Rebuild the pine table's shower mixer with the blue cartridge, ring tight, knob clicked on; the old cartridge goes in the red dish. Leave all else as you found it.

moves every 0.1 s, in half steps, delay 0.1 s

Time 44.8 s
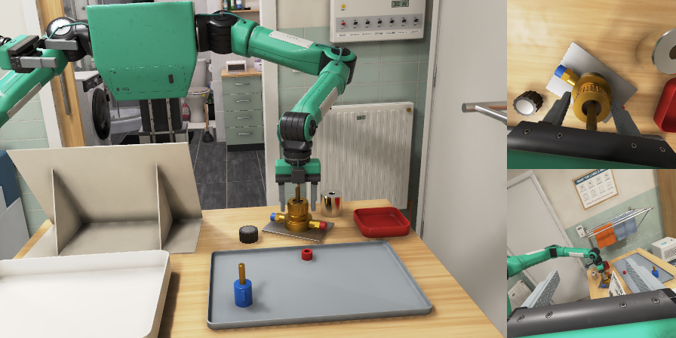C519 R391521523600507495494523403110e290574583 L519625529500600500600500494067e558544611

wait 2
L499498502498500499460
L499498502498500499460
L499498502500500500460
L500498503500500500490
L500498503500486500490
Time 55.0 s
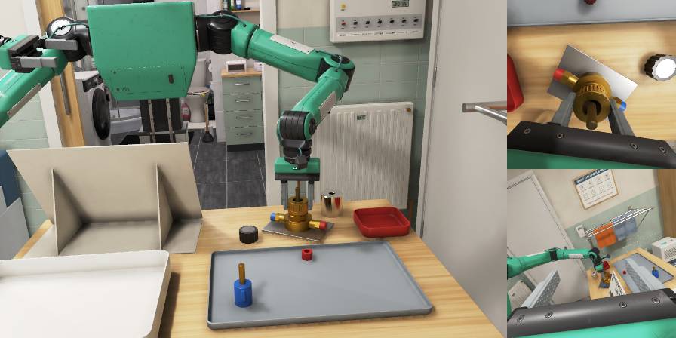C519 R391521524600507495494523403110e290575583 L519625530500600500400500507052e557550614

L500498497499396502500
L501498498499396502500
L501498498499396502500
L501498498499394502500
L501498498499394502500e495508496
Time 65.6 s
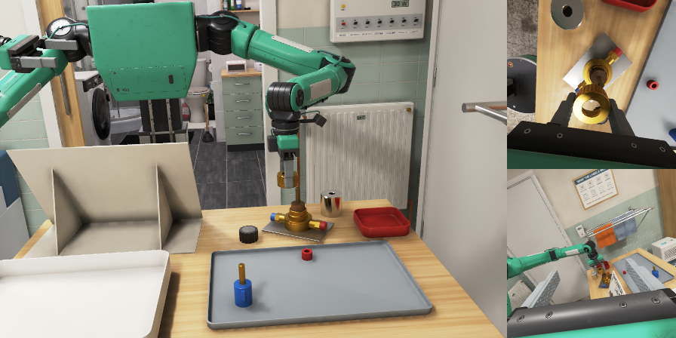C519 R391521524600507495494523403110e290575583 L511608532500600500505500400052e557551614

L448534521500540500500
L451536521500538500500
L451538521500538500500
L452542520500538500500
L456544518500538500500
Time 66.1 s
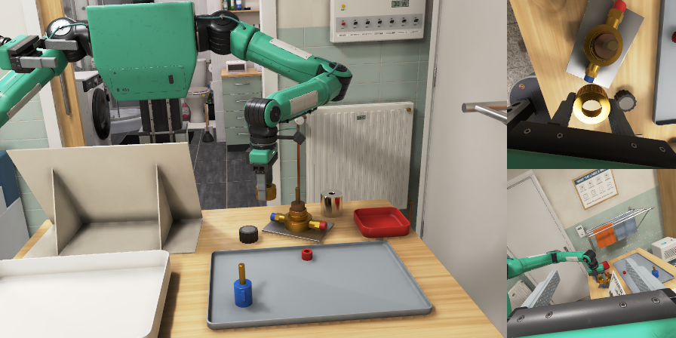C519 R391521523600507495494523403110e290575583 L497619538500600500468500405052e554556612

L460548516500538500500
L464550514500538500500
L475550511500534500500
L485544508500528500500
L493532505500518500500
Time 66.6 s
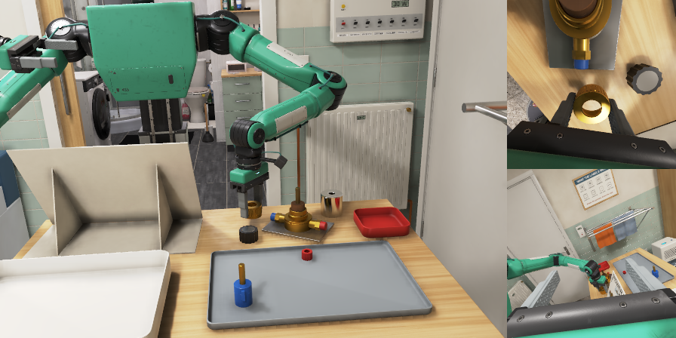C519 R391521523600507495494523403110e290575582 L488633541500600501438500421052e550562610

L497518503
L499512502
L500512503
hold
hold
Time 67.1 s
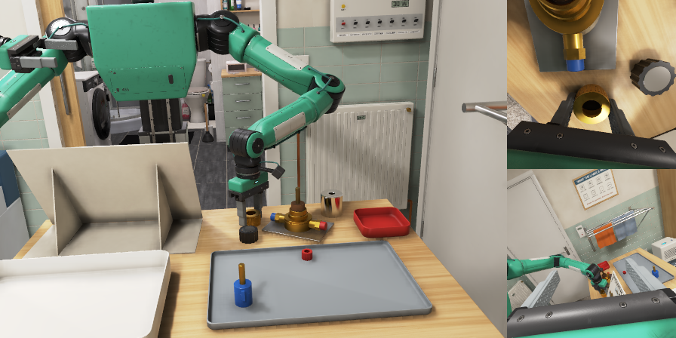C519 R391521524600507495494523403110e290575583 L488638541500600501434500425052e549564610

hold
L500504503498500499522
hold
hold
hold
L499494502
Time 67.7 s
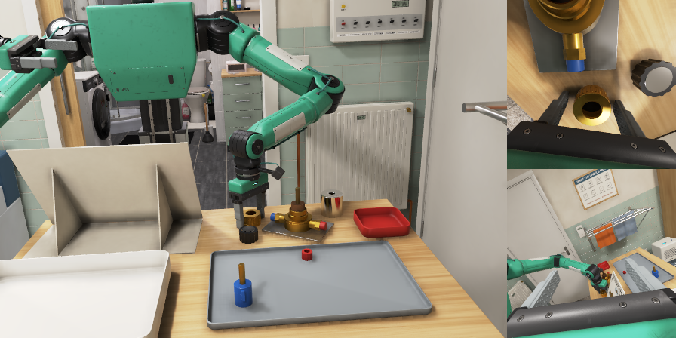C519 R391521523600507495494523403110e290575583 L488639541501600500434501425074e548564610

L499480502
L502464501497502500500
L511448496491510495500
L522438493484520491500
L532438487481526489500
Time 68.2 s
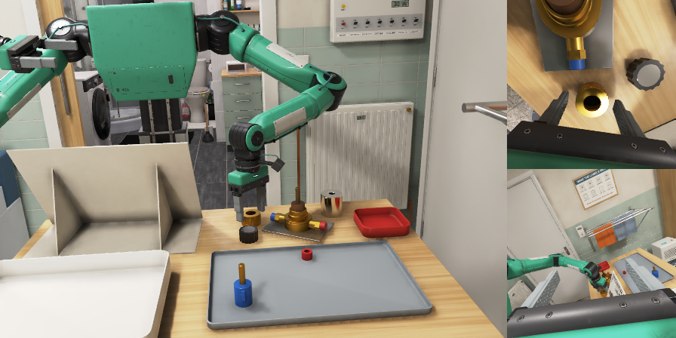C519 R391521523600507495494523403110e290575583 L489632541502600497432499427074e550562611

L537444487479526488500
L540444484479526488500e526460519
L543446484479526488500e526458522
L545448481479526488500
L547450482481526489500
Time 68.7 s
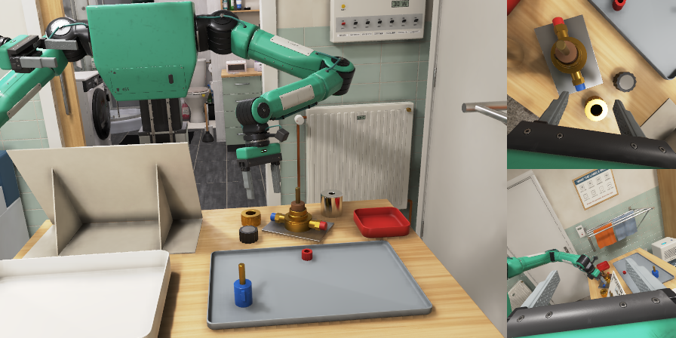C519 R391521523600507495494523403110e290575583 L499616536509597476416495447074e558551617

L550450482479526488500
L551454480479526488500
L552462481479526488500
L554470480481526489500
L543492484482522490500
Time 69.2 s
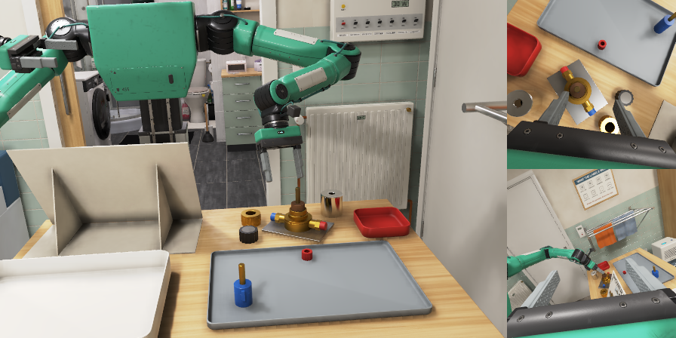C519 R391521523600507495494523403110e290575583 L513604530511589456405497470074e565541627

L526512491485518493500
L511514496491510495500
hold
hold
hold
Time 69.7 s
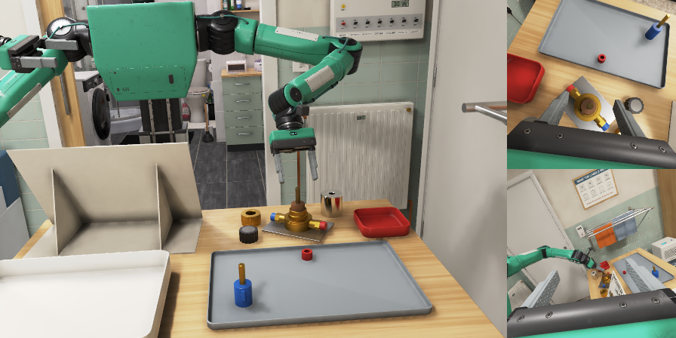C519 R391521523600507495494523403110e290575583 L520605528509583445401500483074e567539633

L499526502500500500462
L497552500
L497556500
L499544502
L497524503
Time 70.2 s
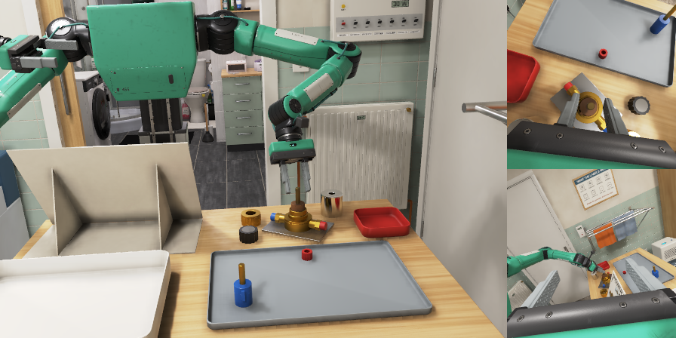C519 R391521523600507495494523403110e290575583 L519614527509583445401500483036e565543632

L497506503
hold
hold
L499498502500500500464
hold
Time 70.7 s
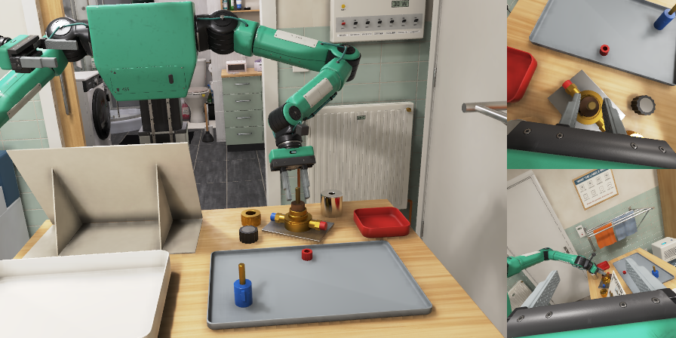C519 R391521523600507495494523403110e290575583 L519617527509583445401500483036e565544631

hold
hold
L500492503
L500464503
L499438502e507474501
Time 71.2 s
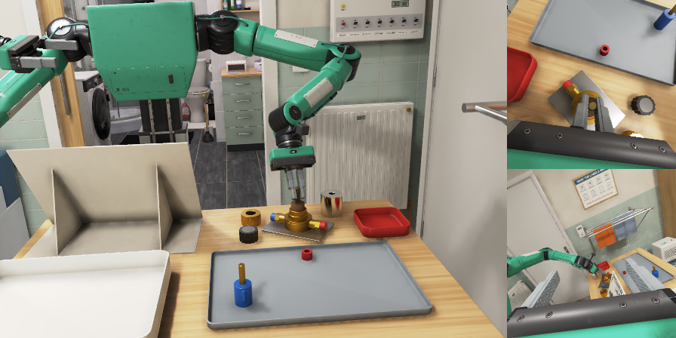C519 R391521523600507495494523403110e290575583 L519616527509583446401500483011e565544631

L497452503
hold
L499496502
hold
L503496500
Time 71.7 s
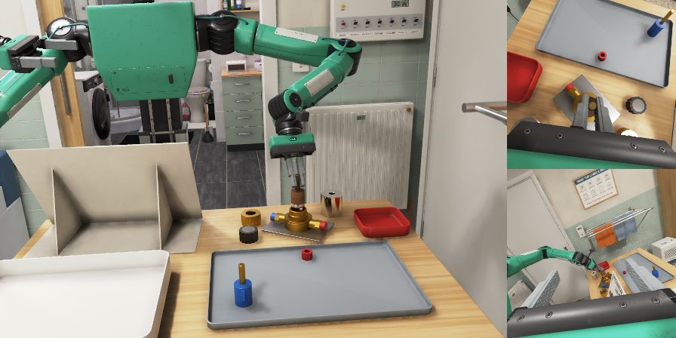C519 R391521523600507495494523403110e290575583 L519609527509583446401500483011e566540632

L526496501500496500500
L555496500500490500500
L579500499500488500500
L593506498500486500500
L599508498500484500500
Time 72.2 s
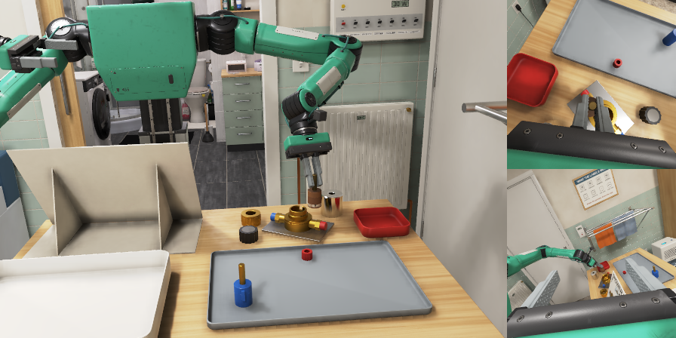C519 R391521523600507495494523403110e290575583 L533609527513584447403500476011e567538635

L598510496498484499500
L598514496498484499500
L596518498500486500500
L593520498500486500500
L589526500498484499500e498502490
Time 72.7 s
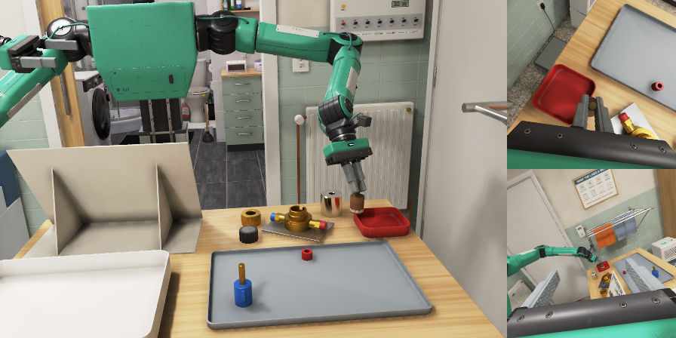C519 R391521523600507495494523403110e290575583 L560614525520584449407500463011e568536639

L568530500498486499500
L544530501500492500500
L519526503500496500500
L503516503
L497512503
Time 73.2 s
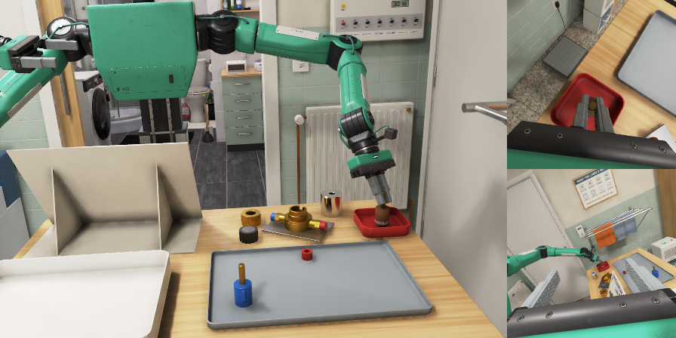C519 R391521523600507495494523403110e290574583 L574622525524583450411499455011e568538637

L496510502
hold
L497500500
hold
L499500502500500500500
L499500502500500500540
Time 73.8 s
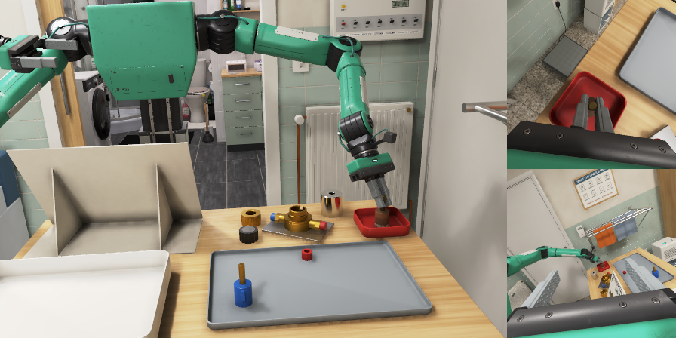C519 R391521524600507495494523403110e290574583 L574624525525583451411500455011e567539637

L499500502500500500540
L497500500500500500536
hold
L497496503
hold
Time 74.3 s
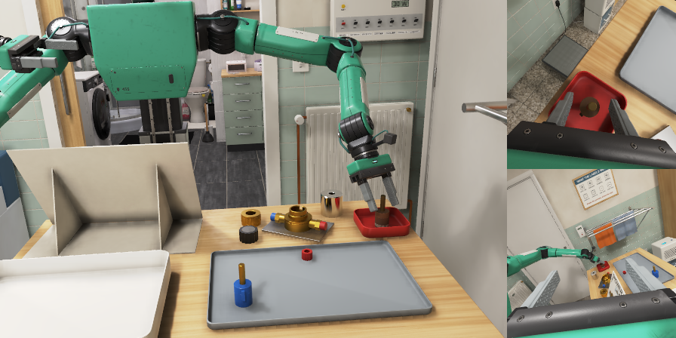C519 R391521523600507495494523403110e290574583 L574625524525583451411500455060e567539636

L499494502
L499480502
L494460500
L482432490500502500500
L468416476498504499500
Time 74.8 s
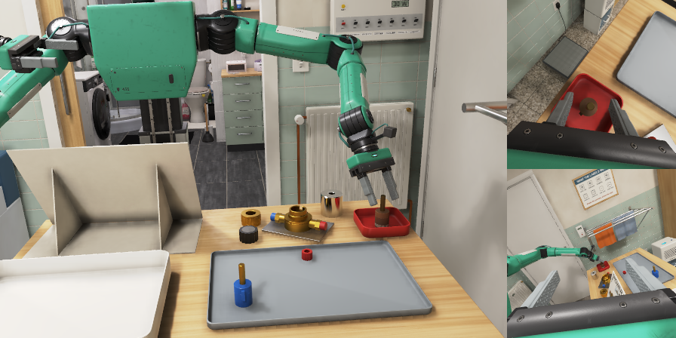C519 R391521523600507495494523403110e290574583 L573619524525583451411500455060e568537637

L450422457498504499500
L433442443500504500500
L425460434500504500500
L421472433498504499500
L419480431498504499500e471526423
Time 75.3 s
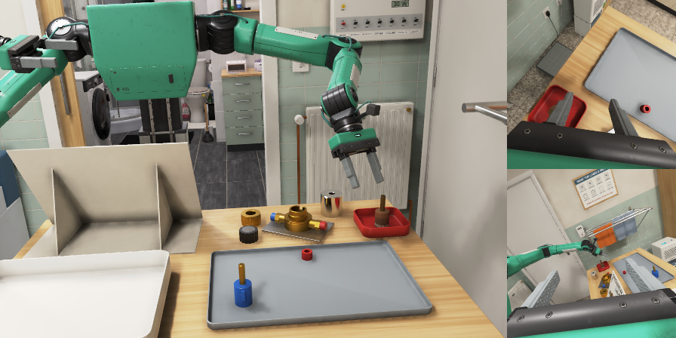C519 R391521523600507495494523403110e290574583 L557603510523583449409500459060e566538629

L418486430497504500500e467524422
L418492430497504500500e461526420
L418498430498504499500
L419500429498506499500
L418502430
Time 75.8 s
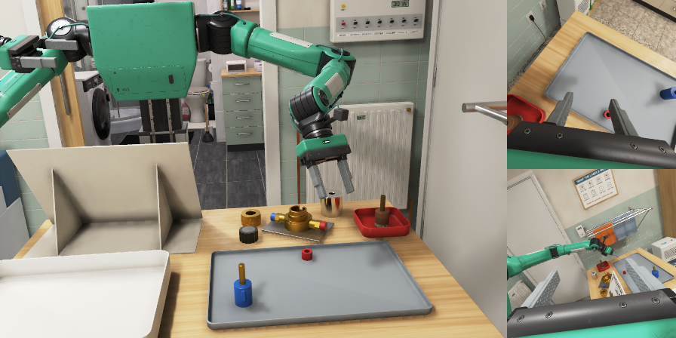C519 R391521523600507495494523403110e290575583 L535601490522582447407500462060e556545609

L418504430497504500500
L418508430497506500500
L419510431
L421510433498504499500
L421514433498504499500
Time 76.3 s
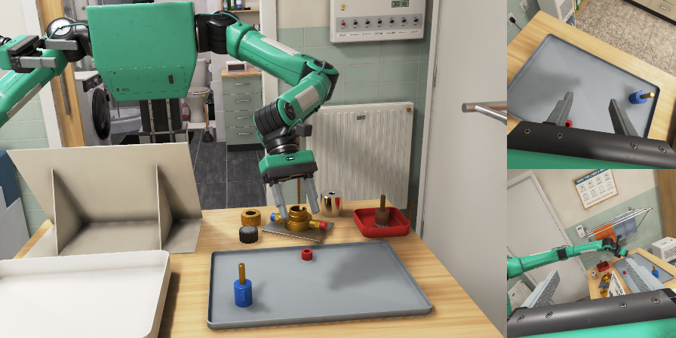C519 R391521523600507495494523403110e290575583 L513604470519582446406500466060e540551589

L421516433498504499500
L419516431498506499500
L422518434
L431520442497504500500
L447518455
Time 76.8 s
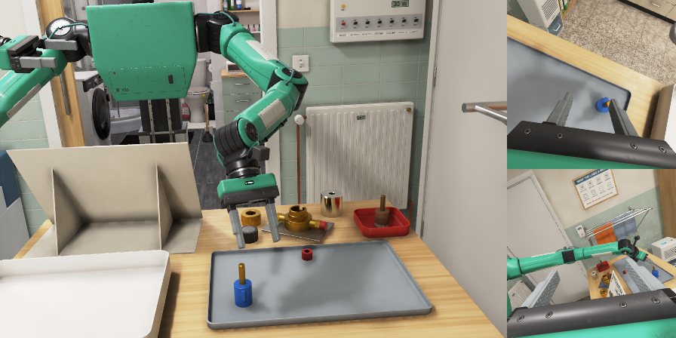C519 R391521523600507495494523403110e290575583 L491609451518581444405500470060e516553571

L471512478
L493502496
hold
hold
hold
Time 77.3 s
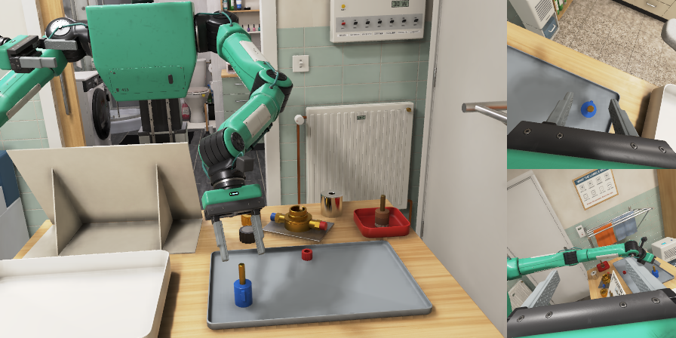C519 R391521524600507495494523403110e290575583 L486611447517581444404500471060e506553566

hold
hold
L503498503
hold
hold
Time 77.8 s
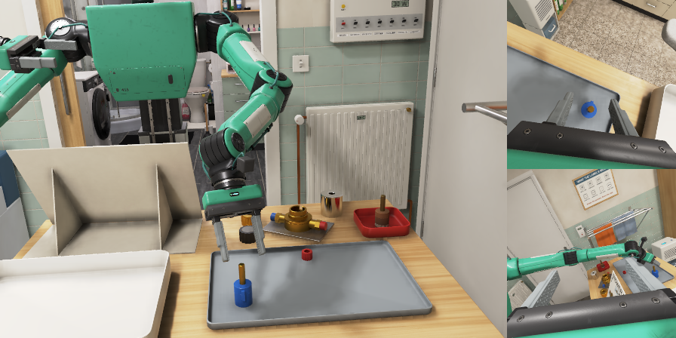C519 R390521523600507495494523403110e290575583 L486612446517581443404500471060e506553566

hold
L499498504503516500500
L499500504503530500500
L499504504504536501500
L496504505504536501500
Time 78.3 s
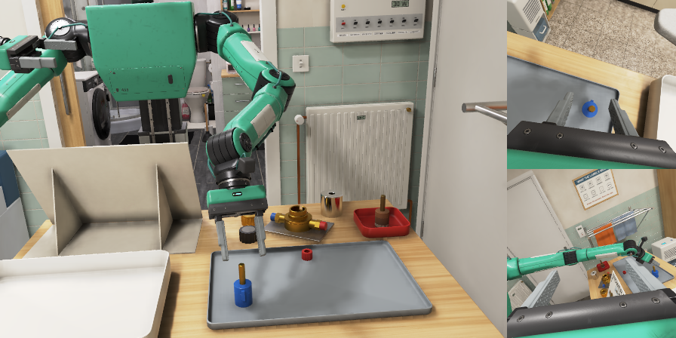C519 R390521523600506495494523403110e290575583 L486612447509582443401501485060e508553567

L496504505503536500500
L496504505504536498500
L496504505506536500500
L495504506504534501500
L495504506504534501500
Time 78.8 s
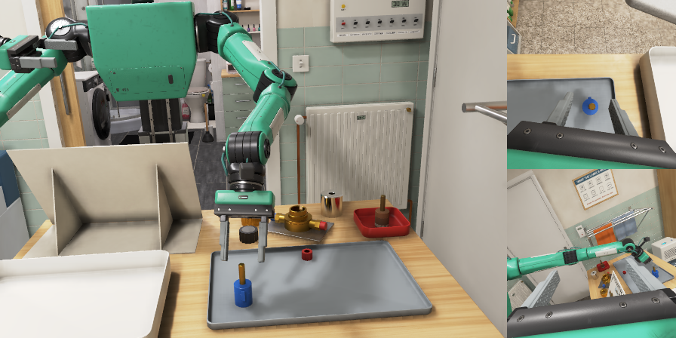C519 R390521523600507495494523403110e290575583 L485614447490584447402501519060e509553567

L495508506506534500500
L496524505503522500500
L499546504
L500558506
L500556506
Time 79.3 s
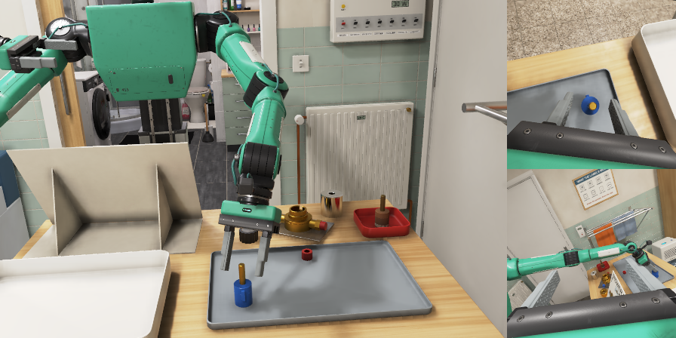C519 R390521523600507495494523403110e290575583 L484622447480586453407499538060e502554565

L500534506
hold
hold
hold
hold
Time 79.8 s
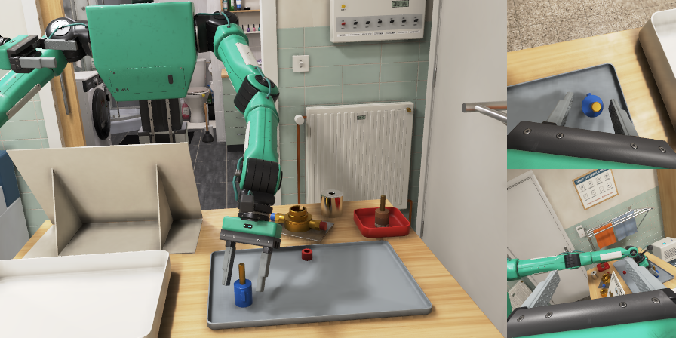C519 R390521523600507495494523403110e290575583 L484628447480586452407500538060e496556564

hold
L499494507
L498494509
hold
hold
hold
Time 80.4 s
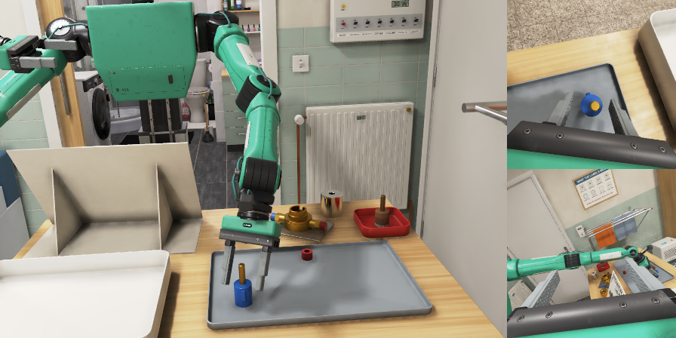C519 R390521523600507495494523403110e290575583 L484628447480586452407500538060e497556564

L500496506500500500460
L500494506500500500460
L499494507500500500460
L499496507500500500490
L500492506500500500490
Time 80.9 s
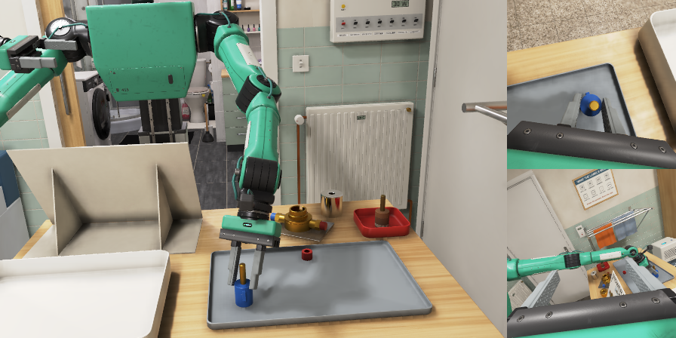C519 R390521523600507495494523403110e290575583 L484628447480586453407500538034e498556565

L499478504498500499490
L505468510498492499500
L510466522500478500500
L517470533500466503500
L519476540499462502500
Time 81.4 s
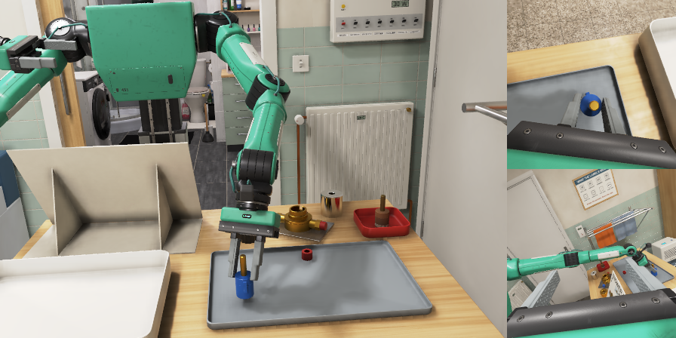C519 R390521523600506495494523403110e290575583 L485623449485586451405501530034e506556567

L520480541499462502500
L520484541502462501500
L520484541502460501500
L520486541500462500500
L522486542500462500500
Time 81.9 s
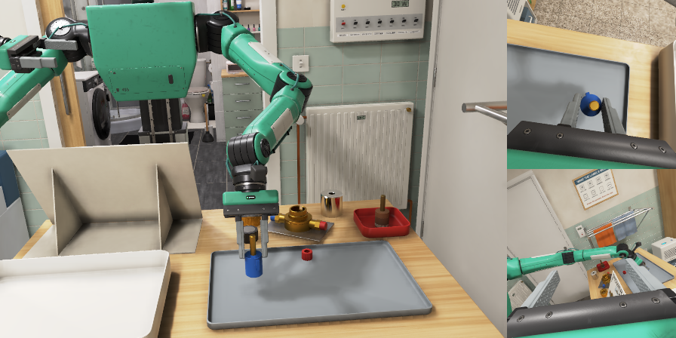C519 R391521523600507495494523403110e290575583 L491618459503586449400500494034e521556575

L521486544500462500500
L521488544500462500500
L521490544500462500500
L521488544502462501500
L519488545502462501500
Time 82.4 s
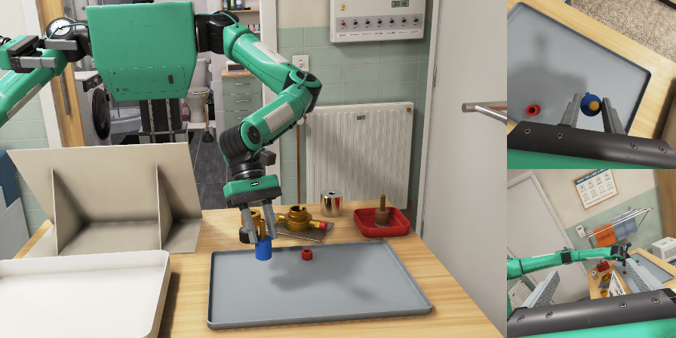C519 R391521523600507495494523403110e290575583 L497616471521585452409500459034e527557580

L521490544500460500500
L521492547500460500500
L519490545500462500500
L519490545500462500500
L519490545501462498500
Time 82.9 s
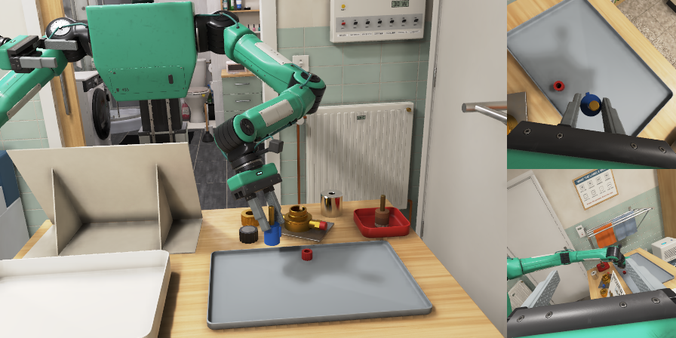C519 R391521523600507495494523403110e290575583 L502613482536586463429499429034e530558583

L518492547503462500500
L520492548502462501500
L518492547500462500500e505498504
L518492547500462500500e507484498
L518490547500462500500e510480498
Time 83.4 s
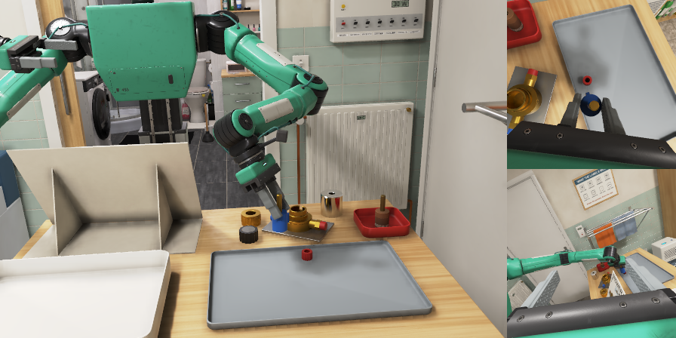C519 R391521523600507495494523403110e290575583 L507611495547586479459500409034e532559586

L517492548500462500500e511478496
L517492548502462501500e512472495
L518492547502462501500e511474496
L517494548500460500500e509486502
L514496549500460500500e509486502
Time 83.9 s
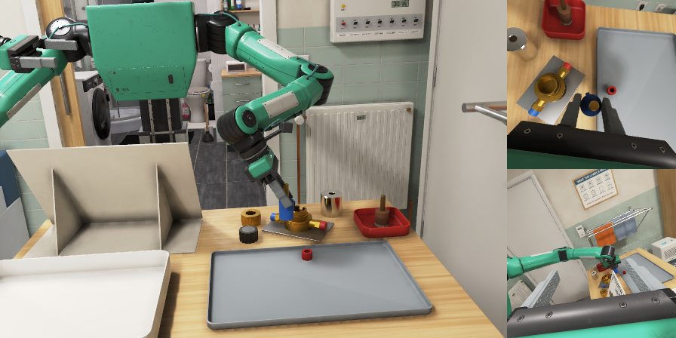C519 R391521523600507495494523403110e290575583 L512610506551586495490500401034e537552586

L514494549502462501500e512486505
L517494548502462501500
L515496547500462500500
L515498547500462500500
L514498549500462500500
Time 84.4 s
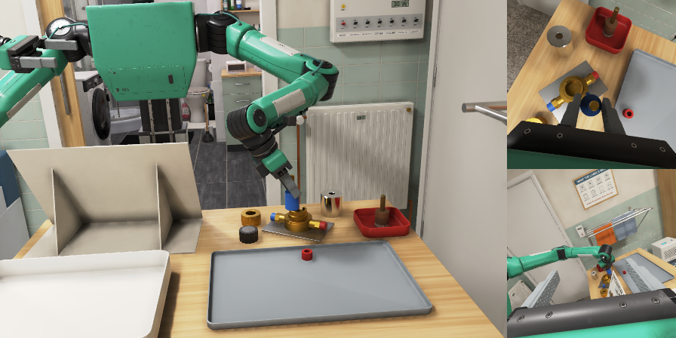C519 R391521523600507495494523403110e290575583 L517609520549586515530500405034e541551590

L514502546500462500500
L512508542502462501500
L507512532502470501500
L504506517
hold
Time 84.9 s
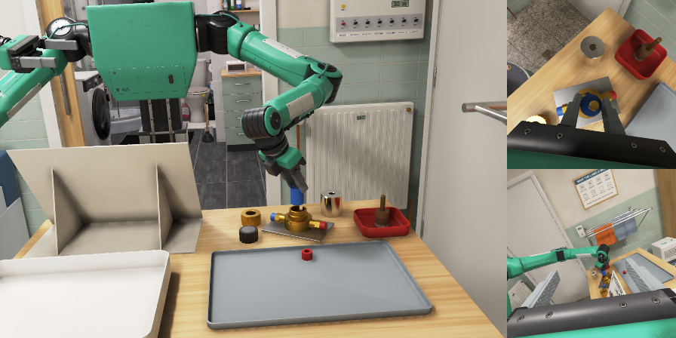C519 R391521523600507495494523403110e290575583 L520611530541586531560500420034e544554595

L499496502
hold
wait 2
L498500499
hold
hold
